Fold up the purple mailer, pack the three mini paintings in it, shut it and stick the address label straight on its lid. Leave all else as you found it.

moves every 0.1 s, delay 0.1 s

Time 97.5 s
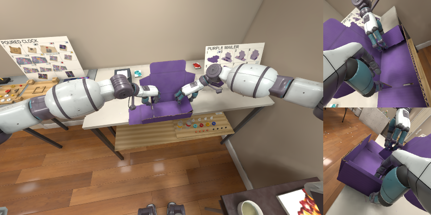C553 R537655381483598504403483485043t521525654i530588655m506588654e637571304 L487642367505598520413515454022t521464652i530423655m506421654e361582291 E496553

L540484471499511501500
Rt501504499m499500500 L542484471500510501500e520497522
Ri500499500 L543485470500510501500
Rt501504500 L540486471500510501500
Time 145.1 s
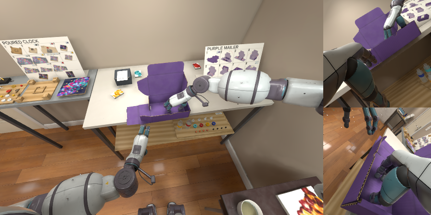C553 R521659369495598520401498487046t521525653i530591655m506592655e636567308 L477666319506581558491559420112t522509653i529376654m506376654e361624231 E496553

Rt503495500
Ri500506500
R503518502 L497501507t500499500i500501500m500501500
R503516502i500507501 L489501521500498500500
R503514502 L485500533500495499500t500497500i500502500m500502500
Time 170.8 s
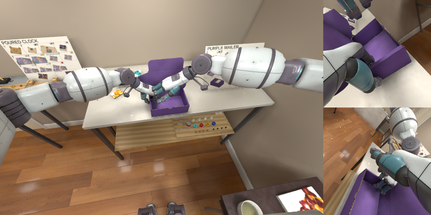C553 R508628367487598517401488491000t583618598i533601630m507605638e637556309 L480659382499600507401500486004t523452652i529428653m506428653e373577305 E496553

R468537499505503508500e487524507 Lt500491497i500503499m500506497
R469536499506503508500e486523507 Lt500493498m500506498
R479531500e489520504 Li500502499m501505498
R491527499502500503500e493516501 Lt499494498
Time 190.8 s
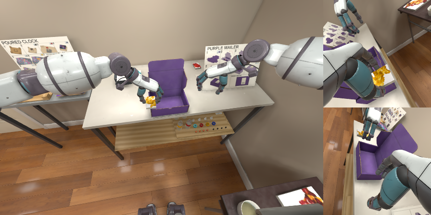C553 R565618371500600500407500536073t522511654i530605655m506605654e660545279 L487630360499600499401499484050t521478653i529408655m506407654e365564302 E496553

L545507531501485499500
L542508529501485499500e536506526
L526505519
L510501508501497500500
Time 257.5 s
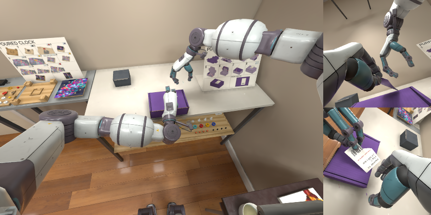C553 R534628403527596499404527504056t522519653i530596655m506596654e617544326 L515629371509546588516587453000t521448651i530437654m506434653e401607307 E496553

R482502490 L502514492e503507495
R482502491 L501513492e502507496
R488501494 L500509495
hold
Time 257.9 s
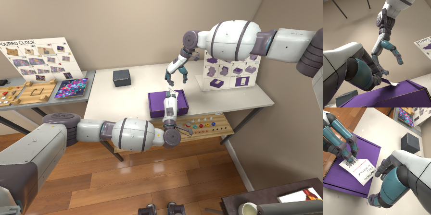C553 R525629398527596499404527504056t522519653i530596655m506596654e614543328 L515636368509546588516587453000t521448652i530437654m506434653e402610305 E496553

hold
hold
Lt506486495m500505498
hold
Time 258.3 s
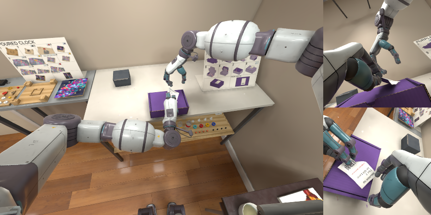C553 R524629398527596499404527504056t522519653i530596655m506596654e614543328 L515637367509546588516587453000t521448652i530437654m506434653e402610305 E496553

L499499500501497497500
L500498499503493491500
L502497498503490487500t507484494i499513494m501505497e518530483
L503496498503489486500e521537475
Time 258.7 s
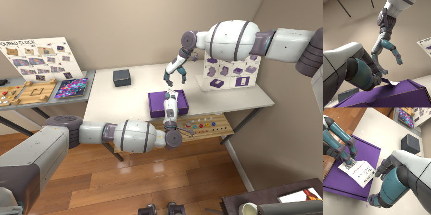C553 R524629398527596499404527504056t522519653i530596655m506596654e615543328 L515636367507544589524586455000t521448652i530437654m505434653e405613304 E496553

L502496498504489486500t507481492i499515493m501506497e524537473
L501497498505489486500t508478490i499517492m501507496e526535473
L501500498504488486500t508477490m501508496e529534473
R500501500 L502500499504488487500i501516493e532532473
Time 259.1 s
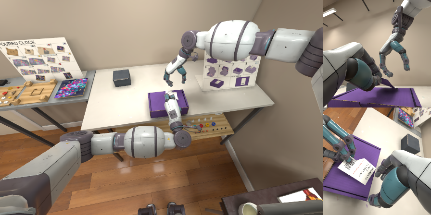C553 R524629398527596499404527504056t522519653i530596655m506596654e614543328 L515634367502539592548580465000t520448651i528436654m506434653e414628293 E496553

L502500499504489487500t511476490i504515494e533529472
L502502498504489486500e534526471
L502505498503491489500i500517492e530521475
L501508499502495494500t506477490i497520490e519515480
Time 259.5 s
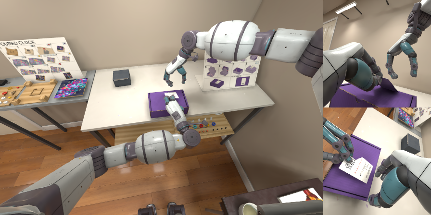C553 R524629398527596499404527504056t522519653i530596655m506596654e614543328 L516634366495536593566572476000t521448651i531437654m506434653e427641280 E496553

L500509499501498498500t505480492m500502500e509509487
Li492521490
Li496520491
Lt508481492i497519491
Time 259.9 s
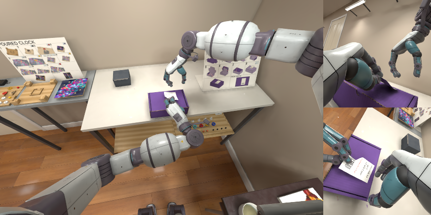C553 R524629398527596499404527504056t522519653i530596655m506596654e614543328 L516637366491534594573566483000t521445651i531436654m506440650e432645275 E496553

Lt509480491i497520490
Li497522489
Lt508479490i496523488
L502498499501497498500i497521490e510504495
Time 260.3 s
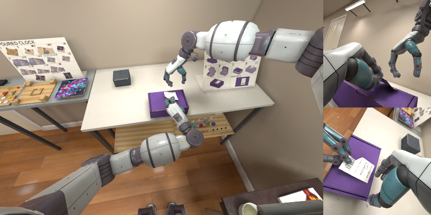C553 R524629398527596499404527504056t522519653i530596655m506596654e614543328 L516637366491534594573566483000t521445651i532437654m506440651e432645275 E496553

L503496499501494496500e520507490
L504499498501494496500e521508488
L503503498500496497500e516507488
L501504499t510479491i497523488
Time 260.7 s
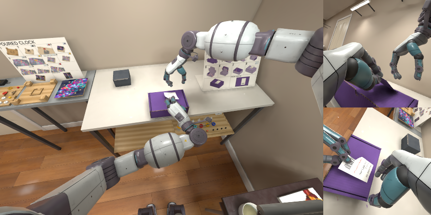C553 R524629398527596499404527504056t522519653i530596655m506596654e614543328 L517636366488534593576564487000t521445651i531437654m506439651e438647272 E496553

L500501500
L500500500501500500500i497522489
hold
hold
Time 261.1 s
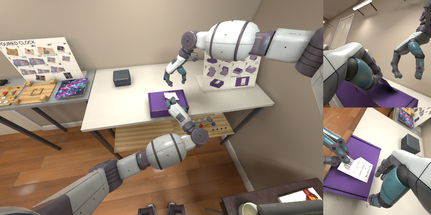C553 R524629398527596499404527504056t522519653i530596655m506596654e614543328 L517637365486533593578562489000t521445651i531436654m506440651e441648270 E496553

R498507484500494499500
R496514470500489499500 Lm500500501
R496518469500490500500
R498517479500493500500e505505497
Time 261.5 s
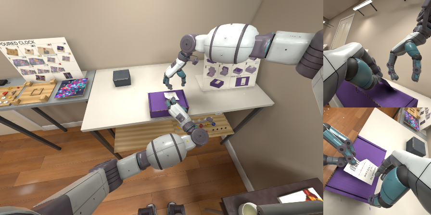C553 R523632392528596501404528496056t522519653i530596655m506596654e616545327 L517637365486533593578562489000t521445651i531436654m506440651e440648270 E496553

R500516489
R499514496
R499511500
R500510500 Lt511479490i498523488m500499500
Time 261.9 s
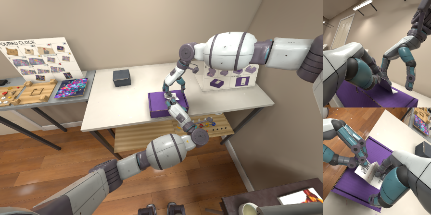C553 R522638386528596503405528490056t522519653i530596655m506596654e617547326 L517637365486533593578562489000t521445651i531436654m506440651e440648270 E496553

Ri500502500
Ri500504500
Rm500502501
Ri500506501
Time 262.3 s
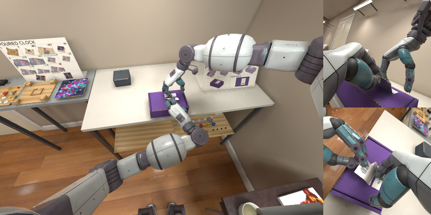C553 R522640386527596503404527491054t522519653i530593654m506594654e617549326 L517637365486533593578562489000t520445651i530436654m506440651e441648270 E496553

Rm500503502 Lt512479491i499523489m501498502
Ri500507501
Rm500504502 Lt510484493i499518492m500499501
Ri500508501 L500499501t503495498i499506498e502502495
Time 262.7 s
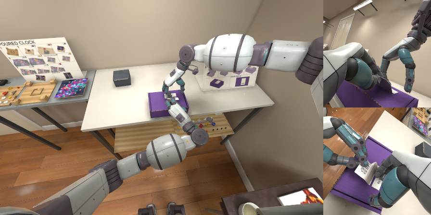C553 R522639386526596503404527490054t522519653i530593654m506595654e617549326 L517637365486533593578562489000t521445651i530435655m506439651e441648270 E496553

Lt499500500i499500500m500500499e504504492
Ri500509501 Lt500501500i500499500m500499500
Ri500509501m500504502 Lt500501500m500498500
Ri500510501 L501499501500500500500t499502500i500501499
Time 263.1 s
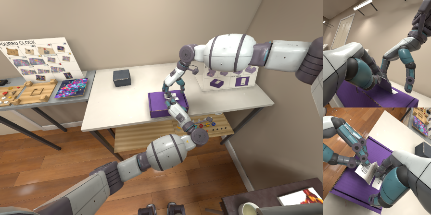C553 R522639386526596503404526490054t522519653i530593654m506595654e617549326 L517637365486533593578562489000t521446651i530433656m506439651e441650268 E496553

Lt499503500i499500499m500497500
Ri500510501m500505502 Lm500496501
Ri500511501 Lt499504500i499501499
Li500502499
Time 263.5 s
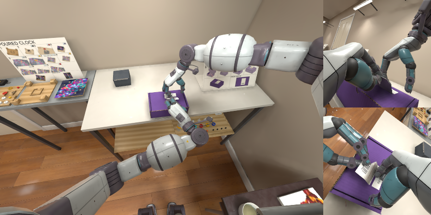C553 R522639386526596503404527490055t522519653i530594654m506595654e617549326 L517637366486534593578562489000t521446651i530431655m506438650e442650268 E496553

Ri500511501 Lt499504500i500501499m499496501
Lt499505501i500499499m499495501e502502495
Le504504491
L500500501t499511502i500494499m500491502
